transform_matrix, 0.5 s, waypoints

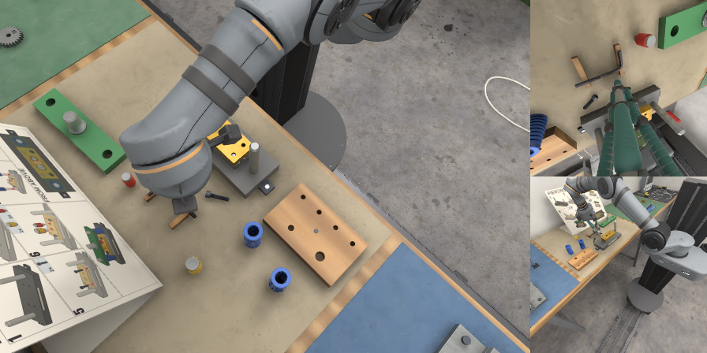R 129 -532 915, -28 15 -95, -85 -50 17, 15. Base. Camera 405 -645 1564, -24 31 -92, 71 70 5
matrix: 0.452 -0.847 -0.281 0.129 -0.852 -0.503 0.146 -0.532 -0.265 0.174 -0.949 0.915; gripper: 0.015
base: 0.000 0.000 0.000

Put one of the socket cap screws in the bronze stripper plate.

matrix: 0.584 -0.796 0.156 0.159 -0.754 -0.604 -0.260 -0.456 0.301 0.034 -0.953 1.020; gripper: 0.000
